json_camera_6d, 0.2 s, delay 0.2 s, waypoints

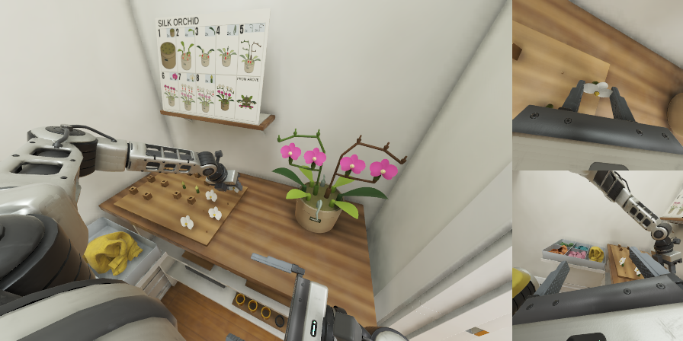R -15 214 291, -94 -21 27, 31 -83 46, 110. L -91 69 702, 31 43 85, 94 0 -34, 46. Base. Head 33 35. Camera 521, 0 -82 -57
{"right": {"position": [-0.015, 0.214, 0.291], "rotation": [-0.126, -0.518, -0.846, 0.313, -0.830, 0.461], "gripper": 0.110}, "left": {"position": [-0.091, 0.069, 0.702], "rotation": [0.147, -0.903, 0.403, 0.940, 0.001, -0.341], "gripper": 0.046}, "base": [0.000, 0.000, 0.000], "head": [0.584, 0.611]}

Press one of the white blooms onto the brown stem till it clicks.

{"right": {"position": [-0.015, 0.214, 0.290], "rotation": [-0.131, -0.513, -0.848, 0.318, -0.832, 0.454], "gripper": 0.110}, "left": {"position": [-0.062, 0.038, 0.629], "rotation": [0.155, -0.901, 0.404, 0.938, 0.006, -0.346], "gripper": 0.036}, "base": [0.000, 0.000, 0.000], "head": [0.596, 0.611]}
